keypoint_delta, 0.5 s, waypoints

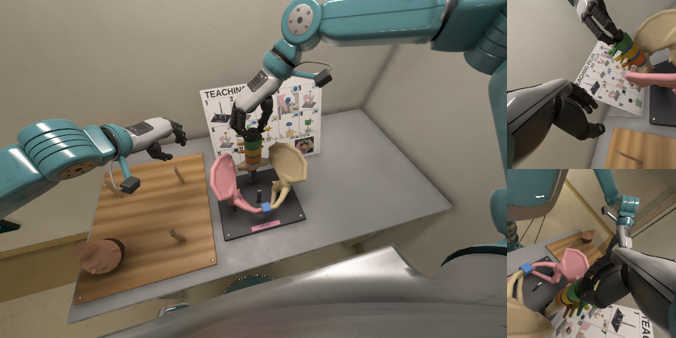R -1 315 334, 0 100 0, -92 0 -40, 22, tips 12 28 124, 24 65 125, 5 64 125. L -207 357 314, 2 95 32, -50 29 -82, 32, tips 15 -23 125, 23 -70 126, 7 -70 125. Base. Head -15 55. Camera 577, 0 82 57, 100 0 0

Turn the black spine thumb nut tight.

R500499499488500477513500522t511540481i497480493m501483492 L500500500502498503498501495t500500500i500500500m500499500 B500500500
